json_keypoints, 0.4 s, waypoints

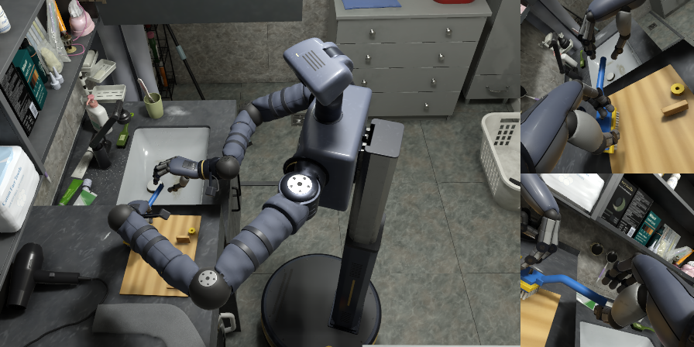R 520 154 1114, 62 22 -75, 76 4 64, 35, tips 15 22 124, 21 72 125, 4 72 125, -13 72 122, -27 74 110. L 505 309 1107, 0 0 -100, -39 92 0, 29, tips 15 -25 124, 24 -69 125, 7 -69 125, -10 -40 66, -21 -39 59. Base. Camera -105 979 2323, 22 -60 -77, -95 -30 -3
{"right": {"points": [445.1, 127.6, 1204.1, 498.6, 152.9, 1096.1, 540.8, 155.2, 1131.7], "thumb": [14.6, 22.0, 124.1], "index": [21.0, 72.0, 125.4], "middle": [4.3, 72.5, 124.7], "ring": [-12.6, 71.9, 122.0], "little": [-27.1, 74.5, 109.7]}, "left": {"points": [505.5, 309.6, 1227.0, 495.6, 331.9, 1107.0, 514.7, 287.1, 1106.9], "thumb": [14.9, -25.1, 124.0], "index": [23.6, -68.7, 125.3], "middle": [6.6, -68.9, 125.3], "ring": [-10.0, -40.1, 66.0], "little": [-21.3, -39.3, 59.2]}, "base": [0.0, 0.0, 0.000]}

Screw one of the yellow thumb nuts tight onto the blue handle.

{"right": {"points": [443.6, 145.7, 1206.9, 499.1, 165.3, 1098.7, 542.0, 163.1, 1134.8], "thumb": [14.5, 21.7, 124.1], "index": [20.8, 71.8, 125.2], "middle": [4.3, 72.7, 124.7], "ring": [-12.6, 72.4, 121.9], "little": [-27.1, 75.3, 109.6]}, "left": {"points": [522.8, 317.7, 1227.9, 501.8, 330.8, 1108.0, 543.0, 303.9, 1107.9], "thumb": [14.9, -24.7, 124.1], "index": [23.2, -68.6, 125.0], "middle": [6.6, -68.8, 125.0], "ring": [-10.2, -40.7, 65.9], "little": [-20.7, -39.5, 59.1]}}
